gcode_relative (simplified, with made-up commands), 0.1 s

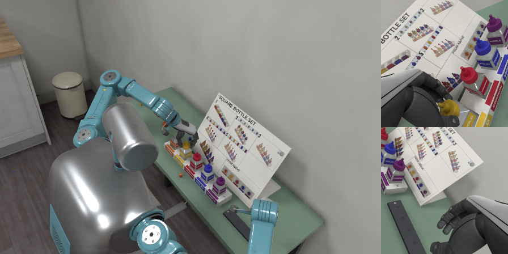R 439 -341 153, 0 0 -100, 92 39 0, 25, tips 15 27 124, 24 67 125, 6 66 125. L 477 128 107, -1 1 -100, -91 42 1, 25, tips 16 -26 124, 24 -66 126, 6 -66 125. Base. Camera -148 -657 1092, 47 58 -66, 81 -59 6

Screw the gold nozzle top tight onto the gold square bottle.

T1 G91 G1 X0.0 Y0.0 Z0.0 A0.0 B0.0 C0.0 S25.1
T2 G91 G1 X0.0 Y0.0 Z0.0 A0.0 B-0.2 C-10.3 S9.9
